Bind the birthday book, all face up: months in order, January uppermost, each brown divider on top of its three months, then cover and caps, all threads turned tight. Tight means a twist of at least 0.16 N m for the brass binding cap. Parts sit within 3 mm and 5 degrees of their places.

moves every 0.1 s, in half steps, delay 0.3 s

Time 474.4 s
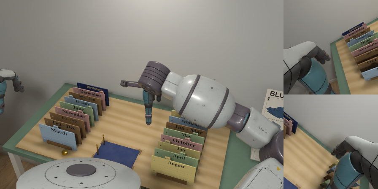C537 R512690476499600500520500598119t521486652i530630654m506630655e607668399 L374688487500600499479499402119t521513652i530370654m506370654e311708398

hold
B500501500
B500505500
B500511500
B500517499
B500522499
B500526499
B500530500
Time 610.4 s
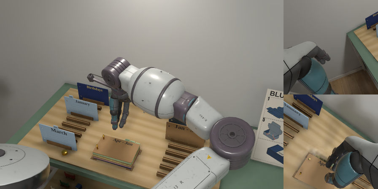C537 R475706472487592462533540586014t521541654i533575655m509576654e563653394 L325688499500600499478499402119t521513652i530370654m506370654e261708411

R386490489532500488500e429470562
R387494491530500489500e421486572
R395510496529500491500
R409522501525500493500
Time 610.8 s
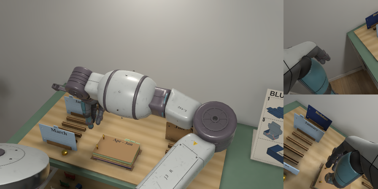C537 R451703471496599486535515593014t521541654i533575655m509576654e552647404 L325688499500600499478499402119t521513652i530370654m506370654e261708411

R434534503517498495500
R458536508509498496500
R483526505504500498500
hold
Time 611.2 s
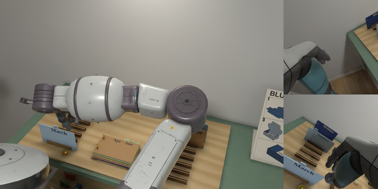C537 R430706472502600505535494594014t521540654i533575655m509576654e535644418 L325688499500600499478499402119t521513652i530370654m506370654e261708411

hold
hold
R500520500e499504503
R498538501
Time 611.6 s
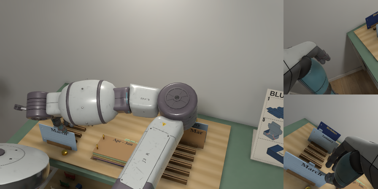C537 R427710473503600508535491593014t521540654i533575655m509576654e529645423 L325688499500600499478499402119t521513652i530370654m506370654e261708410

R500542500
R500532500
R500516500
R500504500
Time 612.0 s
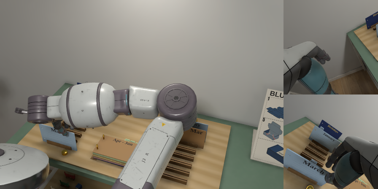C537 R427715472503600508534491594014t521540654i533575655m509576654e529646424 L325688499500600499478499402119t521513652i530370654m506370654e261708410

hold
Rt500505500i500497500m500497500
Rt500506500i500495500m500496500
Rt500506500m500496500
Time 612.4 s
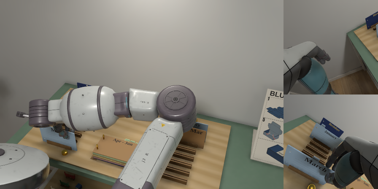C537 R427718472503600508534491594014t521540654i533575655m509576654e529649425 L325688499500600499478499402119t521513652i530370654m506370654e261708410

Rt500506500i500495500m500495500
R500500500t500506500i500495500m500495500
Ri500495500m500495500
R500502500t500502499i500499500m500500499
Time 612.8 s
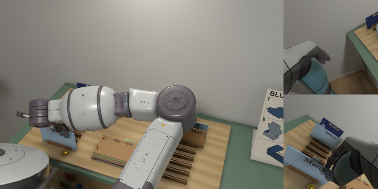C537 R427718472503600508534491594004t521546654i533571655m509572654e529649425 L325688499500600499478499402119t521513652i530370654m506370654e261708410

Rt501508497i499497498m500498498
Rt501513495i499495497m500496497
Rt502515494i498493497m500494497
R500484500
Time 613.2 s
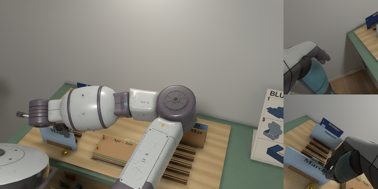C537 R427718472503600508534491593000t521548654i534568655m509569654e529649425 L325688499500600499478499402119t521513652i530370654m506370654e261708410

R502456499t501513495e502474486
R509426496m499494498e513464475
R522406490e524456461
R536398486e537456451
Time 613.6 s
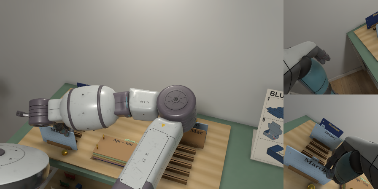C537 R427716472503600508534492594000t521550653i533569655m509569654e529649425 L325688499500600499478499402119t521513652i530370654m506370654e261708410

R545396484498500501500e542462446
R552414490491500504500e545478449
R561444499479502507500
R565476508466504508500
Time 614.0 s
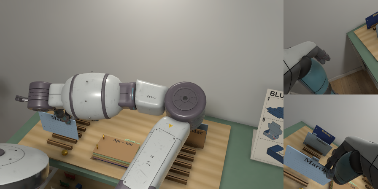C537 R432697470503600508534491594000t521550653i533568654m509568654e534640418 L325688499500600499478499402119t521513652i530370654m506370654e261708410

R564500515461504511500
R560512517461502511500
R560516517461502511500
R559514515460504509500e522528495
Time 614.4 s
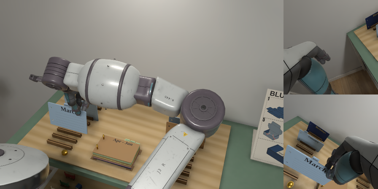C537 R445686470498600491536509593000t521550653i533568654m509568654e543639409 L325688499500600500478500402119t521513652i530370654m506370654e261708410

R561516514462504508500e514524498
R558516513463504510500
R559518515461504511500
R559516515461502511500
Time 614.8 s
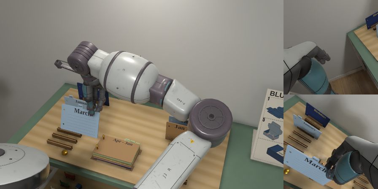C537 R457689472490592463536538585000t521550653i533568655m509568654e549647408 L325688499500600500478500402119t521513652i530370654m506370654e261708410

R559518515463502510500
R558518513462504508500e501516506
R558520512460504509500e494496505
R555520511461502511500e490492507
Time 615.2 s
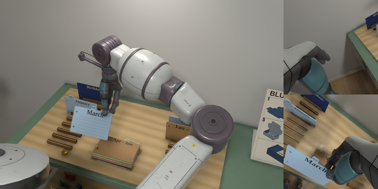C537 R470692474482577439534563570000t521550653i533568655m509568654e552654409 L325688499500600499478500402119t521513652i530370654m506370654e261708410

R551526510463502510500e487494510
R545536508462502508500e481492515
R537544505462504508500e479502522
R532550503463504510500e476500524
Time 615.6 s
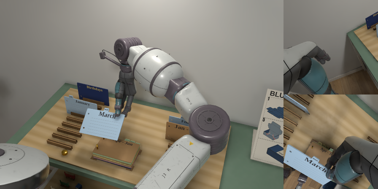C537 R481696475475555421530582548000t521550653i533568655m509568654e551655410 L325688499500600500479500402119t521513652i530370654m506370654e261708410

R529556500461502511500e462484528
R526556499463502510500e448466530
R522552499465502509500e431458537
R520548500474502505500e438472534
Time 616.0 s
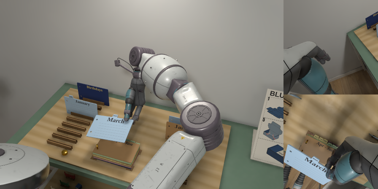C537 R489704476470529409524595522000t521550653i533568655m509568654e547655414 L325688499500600499478499402119t521513652i530370654m506370654e261708410

R513546501484502503500e464500527
R508538499e494516511
R504522498
R502508499
